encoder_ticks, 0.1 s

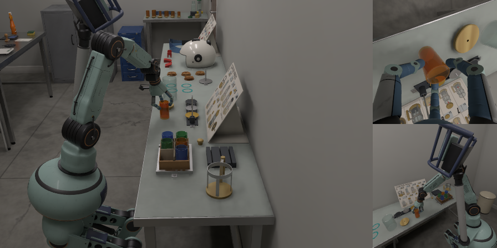R joints -53 9 110 -21 32 27, 327 407 84, 24 29 -93, 72 58 37, 50, tips 0 -32 146, 29 17 147, -29 17 146. Torso joints 88. Base. Camera 291 -1430 878, 8 89 -45, 100 -9 -1
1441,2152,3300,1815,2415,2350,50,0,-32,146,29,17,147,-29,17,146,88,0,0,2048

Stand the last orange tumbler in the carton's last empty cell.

1441,2153,3300,1815,2414,2350,33,0,-24,144,16,9,142,-17,10,142,88,0,0,2048
